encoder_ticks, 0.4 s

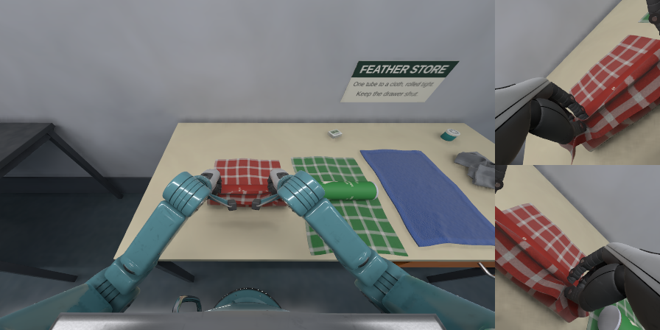R joints 25 14 -42 126 -5 -101 43, 430 -88 903, 5 0 -100, 100 0 5, 0, tips 19 42 123, 26 56 125, 5 55 124. L joints 21 13 -37 128 -6 -100 38, 430 105 902, 6 1 -100, -100 -1 -6, 0, tips 13 -47 122, 24 -54 125, 3 -55 125. Torso joints 319. Base. Head 0 49. Camera 142 0 1372, 66 0 -75, 0 -100 0
2331,2205,1570,3483,1992,901,2534,0,19,42,123,26,56,125,5,55,124,2288,2197,1624,3501,1975,915,2478,0,13,-47,122,24,-54,125,3,-55,125,319,0,0,2048,2049,2603

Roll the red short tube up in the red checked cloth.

2342,2201,1577,3460,2000,915,2529,0,19,67,109,20,39,116,5,48,120,2308,2200,1625,3477,1989,926,2483,0,19,-70,109,19,-36,116,4,-45,120,320,0,0,2048,2050,2603
